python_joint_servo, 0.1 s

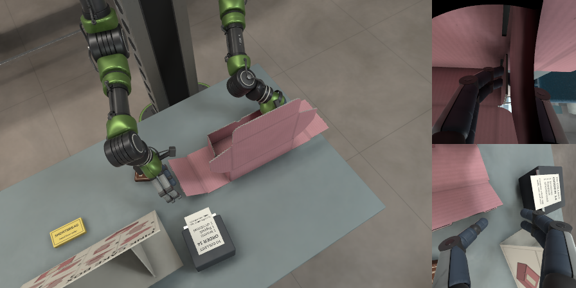R joints 19 8 85 16 -104 -9, 553 -303 85, 56 18 -81, 82 -29 50, 56, tips 0 -37 146, 12 36 146, -12 36 147. L joints -28 3 71 -63 -68 -28, 577 109 36, 72 -2 -70, 8 100 5, 0, tips 0 7 144, 12 -7 146, -12 -7 146. Torso joints 728. Base. Camera 944 -359 1004, -42 23 -87, 55 83 -4
right.servo_j([0.334, 0.131, 1.487, 0.282, -1.818, -0.165])
right.gripper.move(0.056)
right.move_thumb(0.000, -0.037, 0.146)
right.move_index(0.012, 0.036, 0.146)
right.move_middle(-0.012, 0.036, 0.147)
left.servo_j([-0.488, 0.049, 1.246, -1.104, -1.194, -0.487])
left.gripper.move(0.000)
left.move_thumb(0.000, 0.007, 0.144)
left.move_index(0.012, -0.007, 0.146)
left.move_middle(-0.012, -0.007, 0.146)
torso.move(0.728)
base.move(0.000, 0.000, 0.000)

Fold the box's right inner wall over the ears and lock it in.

right.servo_j([0.240, 0.021, 1.656, 0.280, -1.769, -0.075])
right.move_thumb(0.000, -0.036, 0.146)
right.move_index(0.012, 0.035, 0.147)
right.move_middle(-0.012, 0.037, 0.147)
left.servo_j([-0.495, 0.059, 1.203, -1.138, -1.190, -0.425])
left.move_thumb(0.000, -0.017, 0.130)
left.move_index(0.012, 0.012, 0.136)
left.move_middle(-0.012, 0.012, 0.136)
